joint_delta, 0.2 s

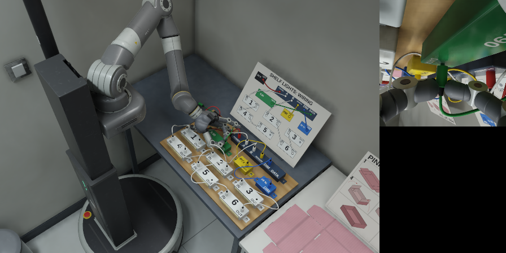R joints -28 73 -32 133 -145 40 126, 429 -269 891, 29 -76 -58, 93 37 -2, 6, tips 0 -17 159, 30 94 177, 0 12 161, -30 94 177. Torso joints 908. Base. Camera -321 -952 2187, 40 50 -76, 78 -63 0

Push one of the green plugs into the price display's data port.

R505512505492497505501494t500517489i500500500m500473482r500501500 B500500500
